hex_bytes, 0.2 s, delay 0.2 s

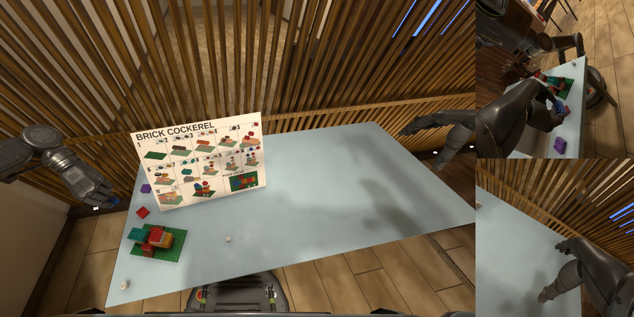R 469 300 276, 0 100 0, 0 0 100, 96, tips 15 -12 123, 21 106 124, 4 106 125, -13 107 122, -28 104 102. L -414 477 210, 18 98 1, -70 12 70, 14, tips 17 -27 124, 15 -68 125, 7 -45 63, -10 -43 56, -22 -41 51. Base. Head 0 46. Camera 594, 0 78 62, 100 0 0

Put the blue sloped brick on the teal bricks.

7FC80080280080080000080080080080080080080080080080080080080080080072163E8268B285AB8BFFF800800800800800800800800800800800800800800800800800800800800
